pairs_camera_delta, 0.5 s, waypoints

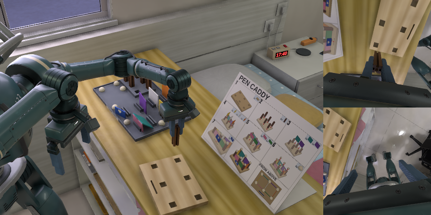R -221 115 919, -1 80 60, -37 56 -74, 110. L 50 83 1264, -2 80 60, -92 22 -32, 20. Base. Camera 980, 1 -80 -60

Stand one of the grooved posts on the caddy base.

R: position x=+0 y=+0 z=+0 | L: position x=+57 y=+127 z=-100 rotation rx=+0.3 ry=+2.7 rz=+1.9 grip=-19 | base forward=+0 left=+0 turn_left=+0.0
